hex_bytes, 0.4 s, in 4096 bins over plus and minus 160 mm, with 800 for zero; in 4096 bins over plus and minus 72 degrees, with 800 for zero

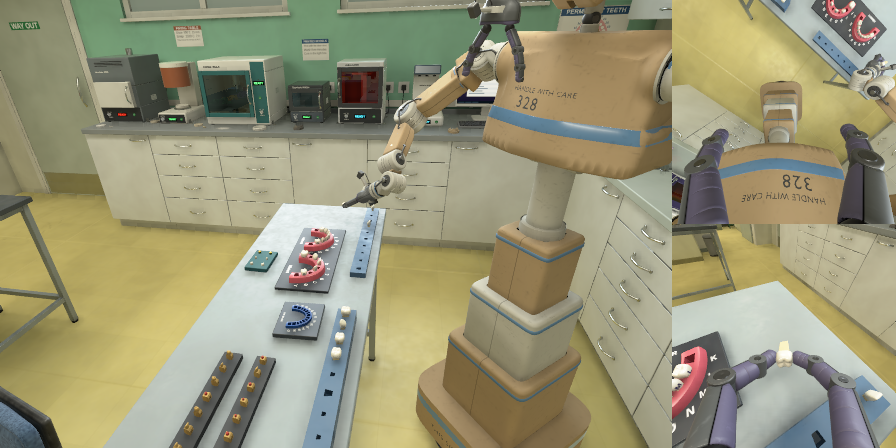R 28 594 1293, -62 56 55, 67 1 75, 14, tips 0 -15 145, 0 16 146. L 347 103 912, 0 100 0, -49 0 87, 126, tips 0 75 146, 0 -74 147. Base. Camera 679, -1 46 89, 100 3 0

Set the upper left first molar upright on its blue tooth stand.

8168057EE800800800FFC800800800800800800800800800800800800000800800800800800800800800800
